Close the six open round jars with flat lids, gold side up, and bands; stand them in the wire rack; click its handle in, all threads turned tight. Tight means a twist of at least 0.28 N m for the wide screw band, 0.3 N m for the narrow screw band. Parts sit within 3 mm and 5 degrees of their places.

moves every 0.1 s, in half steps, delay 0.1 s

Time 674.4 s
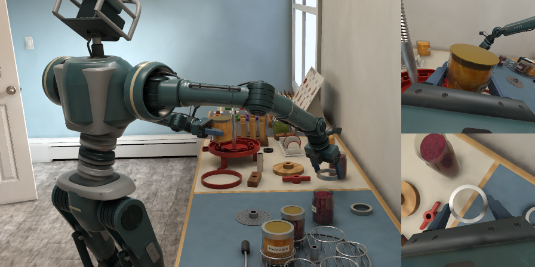C516 R603659649530590530571499430082e539575588 L520633710591509460460500408081e399608743

R407428571499434502500
R405428570501434503500e498480489
R403428570501434503500e500480500
R401428569500434500500e502482511
R401430569500434500500e505482521
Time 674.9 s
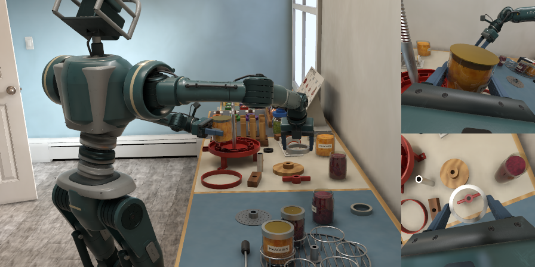C516 R579640667508591542598500481082e537570582 L520633710591509460460500408081e399608743

R404428568500434500500
R405426566499434502500
R403430565499434502500
R401432565501432503500
R401438565502432501500
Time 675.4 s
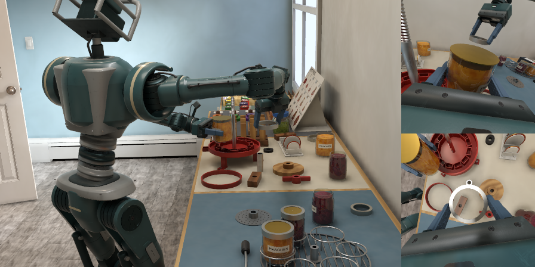C516 R553621685483591538591500541082e539565591 L520633710591509460460500408081e399608743

R400446566500430500500
R398458568500428500500e501474598
R395472569500426500500
R404488561500432500500
R419502550500444500500
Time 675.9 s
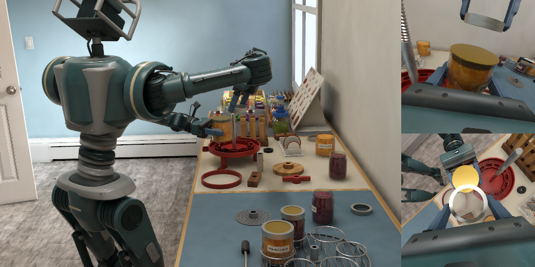C516 R526610703463591520546500589082e540559614 L520633710591509460460500408081e399608743

R442514537502460501500
R464520523502474501500
R481522512500486500500
R492518504
R497512501
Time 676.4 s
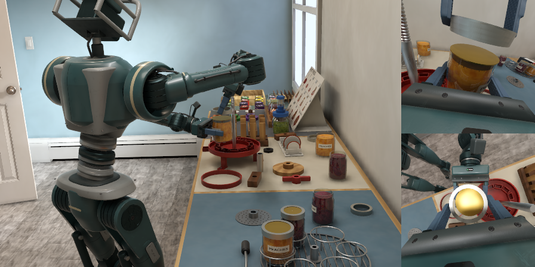C516 R515614710459591508520500598082e537561630 L520633710591509460460500408081e399608743

hold
hold
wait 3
R500506500
R502512501
R500516500
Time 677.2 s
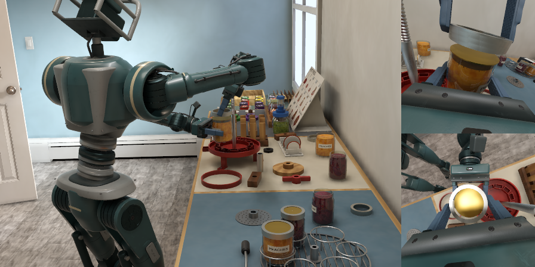C516 R515616710459591509520500598082e537562631 L520633710591509460460500408081e399608743

R500514500
R499512497
R500508500
R500506500
R499504502
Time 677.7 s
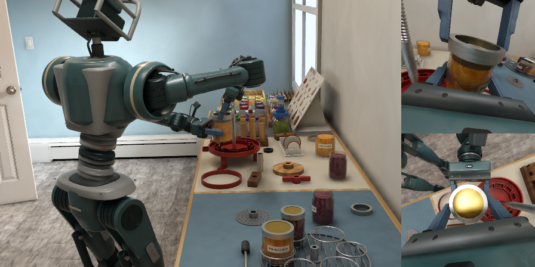C516 R515619710459591509520500598082e537564631 L520633710591509460460500408081e399608743

hold
hold
R498502499
R497502497 L501496498500500500500
R499502496
R503502497
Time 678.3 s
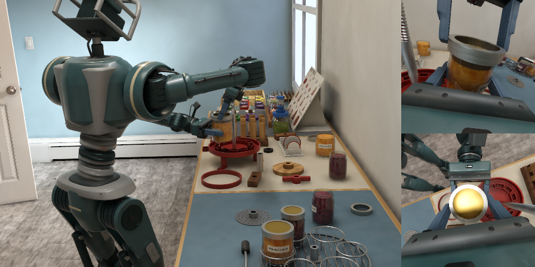C516 R515620710458591509520500598082e537564631 L520633710591509460460500408081e399608743

R503504499
R501504503
R499504502
hold
hold
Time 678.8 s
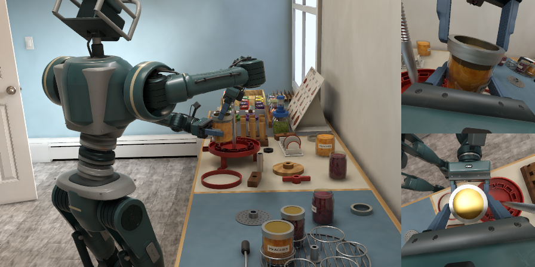C516 R515620710458590508520500598082e537564631 L520633710591509460460500408081e399608743

R498502499
R498500499
hold
R499502497
R497504497
R496504499
hold
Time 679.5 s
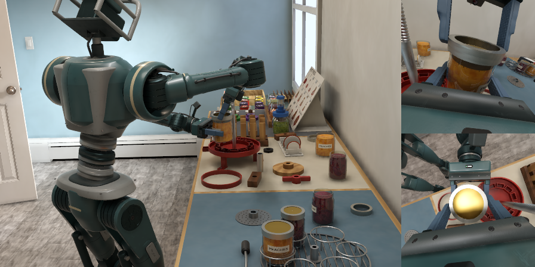C516 R515619710458591509520500598082e538564631 L520633710591509460460500408081e399608743

R497500503
R499500504
R501500503
R504500499
hold
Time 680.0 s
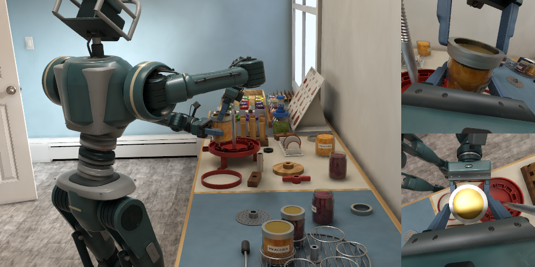C516 R515620711459591508520500598082e537564631 L520633710591509460460500408081e399608743

R501498496
R499500496
R497500497
R496500499
R497500501
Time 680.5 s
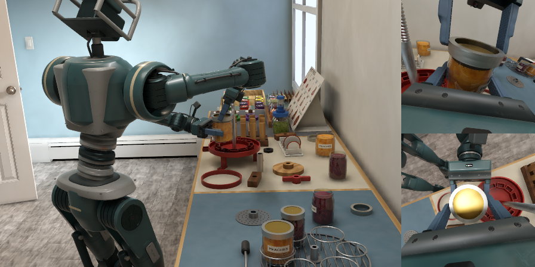C516 R515620710459591509520500598082e538564630 L520633710591509460460500408081e399608743

hold
R499500502
hold
R500500500
hold
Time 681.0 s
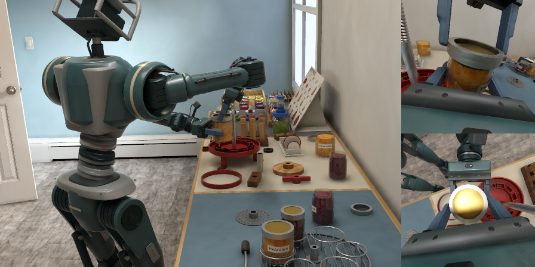C516 R515620710459591509520500598082e537564631 L520633710591509460460500408081e399608743

hold
R500504500
R500508500500502500500
R500506500500512500500e502496494
R500504500501524498500
R500502500501536498500
R500502500500542500500
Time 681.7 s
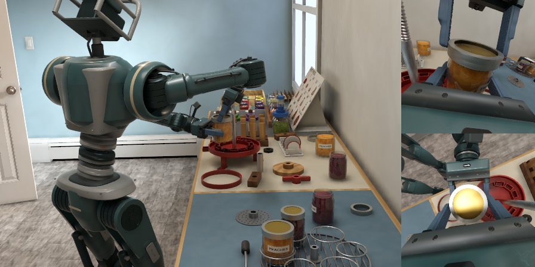C516 R515621710459591512528500596082e538564629 L520633710591509460460500408081e399608743

R502502501500546500500
R502502501501546498500
R500502500501538498500
R500502500500526500526
R500504500
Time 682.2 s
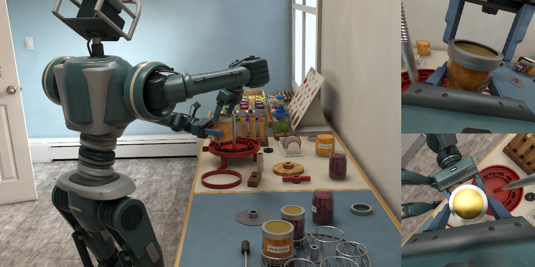C516 R515621711467591526562500579082e539562622 L520633710591509460460500408081e399608743

R500504500501504498500
R500500500
hold
hold
hold
